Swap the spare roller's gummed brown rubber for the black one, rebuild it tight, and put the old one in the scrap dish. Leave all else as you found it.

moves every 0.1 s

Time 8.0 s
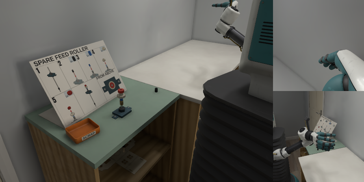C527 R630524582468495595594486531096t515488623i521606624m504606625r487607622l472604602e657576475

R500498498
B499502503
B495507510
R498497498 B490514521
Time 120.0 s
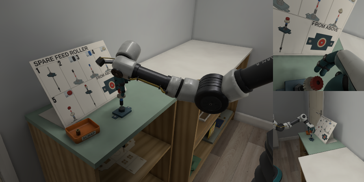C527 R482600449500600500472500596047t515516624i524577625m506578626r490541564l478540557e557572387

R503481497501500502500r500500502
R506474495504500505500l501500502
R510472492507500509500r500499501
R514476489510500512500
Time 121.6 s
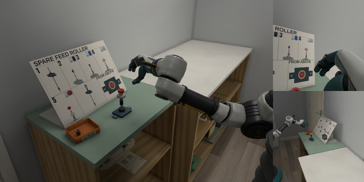C527 R497578438451577541487447584046t515516624i524577625m506578626r490540566l478539560e593593381

hold
hold
hold
hold
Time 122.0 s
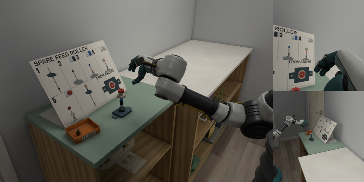C527 R497578438451577541487447584046t515516624i524577625m506578626r490540566l478539560e592593381

R501499499
hold
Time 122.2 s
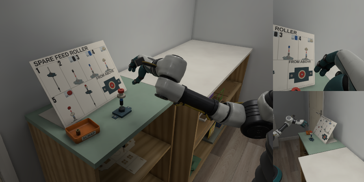C527 R497578438451577541487447584046t515516624i524577625m506578626r490540566l478539560e593593381

hold
hold
hold
hold
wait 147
done
